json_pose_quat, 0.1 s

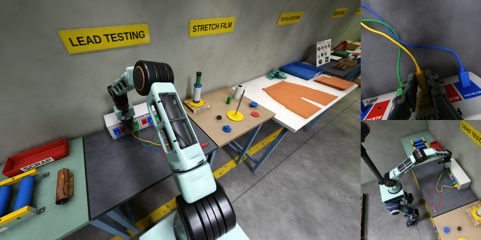R 639 41 72, 2 1 -100, 4 100 1, 16. Base. Camera -10 90 683, 62 -40 -68, -54 -84 0
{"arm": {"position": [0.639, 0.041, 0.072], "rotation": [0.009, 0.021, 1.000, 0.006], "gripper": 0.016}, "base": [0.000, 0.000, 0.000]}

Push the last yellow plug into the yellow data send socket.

{"arm": {"position": [0.642, 0.041, 0.072], "rotation": [0.010, 0.021, 1.000, 0.000], "gripper": 0.000}}
